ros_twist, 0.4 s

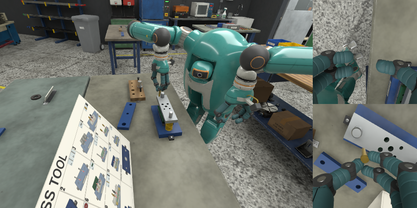R 402 -16 172, -1 -1 -100, -9 100 -1, 0, tips 0 -10 145, 12 12 147, -12 1 144. L 348 330 177, 0 0 -100, 89 -45 0, 30, tips 0 24 130, 12 -23 131, -12 -23 131. Base. Camera 834 517 553, -51 -65 -57, -80 60 3

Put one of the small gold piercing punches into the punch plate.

right_twist: {linear: {x: 0.012, y: 0.177, z: -0.005}, angular: {x: 0.00, y: -0.02, z: -1.01}}
right_gripper: {position: 0.000}
right_thumb: {thumb_x: 0.000, thumb_y: 0.000, thumb_z: 0.000}
right_index: {index_x: 0.000, index_y: 0.000, index_z: 0.000}
right_middle: {middle_x: 0.000, middle_y: 0.000, middle_z: 0.000}
left_twist: {linear: {x: 0.000, y: 0.000, z: 0.000}, angular: {x: 0.00, y: 0.00, z: 0.00}}
left_gripper: {position: 0.030}
left_thumb: {thumb_x: 0.000, thumb_y: 0.000, thumb_z: 0.000}
left_index: {index_x: 0.000, index_y: 0.000, index_z: 0.000}
left_middle: {middle_x: 0.000, middle_y: 0.000, middle_z: 0.000}
cmd_vel: {linear: {x: 0.000, y: 0.000}, angular: {z: 0.000}}
